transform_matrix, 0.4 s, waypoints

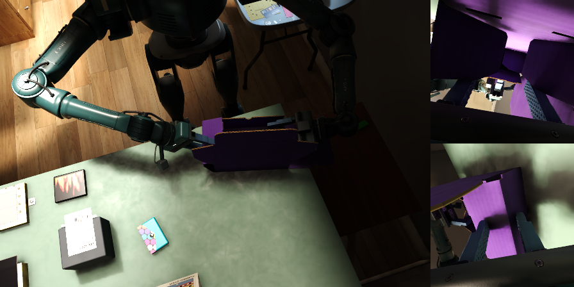R 477 -59 380, 18 74 -65, -16 -63 -76, 41. L 511 142 371, -24 -92 -31, 97 -25 -1, 69. Base. Camera 854 -88 1259, -39 6 -92, 28 96 -6
right matrix: 0.969 -0.164 0.184 0.477 -0.247 -0.631 0.736 -0.059 -0.005 -0.758 -0.652 0.380; gripper: 0.041
left matrix: 0.068 0.968 -0.242 0.511 0.302 -0.251 -0.920 0.142 -0.951 -0.010 -0.309 0.371; gripper: 0.069
base: 0.000 0.000 0.000

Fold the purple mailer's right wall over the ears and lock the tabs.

right matrix: 0.968 -0.198 0.151 0.484 -0.249 -0.737 0.628 -0.033 -0.013 -0.646 -0.763 0.373; gripper: 0.059
left matrix: 0.046 0.968 -0.245 0.513 0.309 -0.247 -0.918 0.142 -0.950 -0.033 -0.311 0.363; gripper: 0.070
base: -0.001 0.000 0.000
